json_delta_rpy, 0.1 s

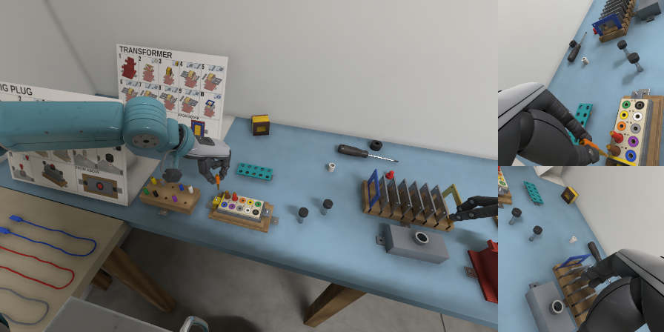R 384 -335 194, 0 -1 -100, 87 50 0, 96, tips 15 -12 123, 21 106 124, 4 106 125. L 439 186 146, -1 0 -100, -76 65 1, 0, tips 15 -36 125, 16 -57 127, 6 -44 66. Base. Head 15 48. Camera 121 21 576, 65 17 -74, 26 -97 0

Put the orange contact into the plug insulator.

{"left": {"position": {"x": 4.2, "y": -16.0, "z": -3.0}}}
